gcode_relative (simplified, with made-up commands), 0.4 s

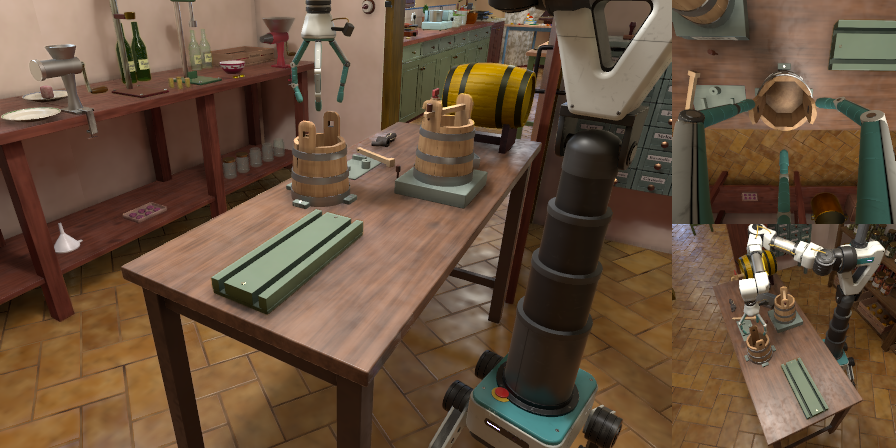R 165 -614 257, 0 0 -100, 96 -28 0, 105, tips 0 -56 199, 52 31 200, -51 30 199. Base. Camera 999 262 517, -64 -63 -45, -70 71 0

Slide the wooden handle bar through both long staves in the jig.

G91 G1 X0.0 Y0.0 Z0.0 A0.0 B0.0 C0.0 S67.3
M100 (thumb) 0.0 16.8 0.0
M100 (index) -13.4 -7.9 -0.1
M100 (middle) 13.6 -8.1 0.0
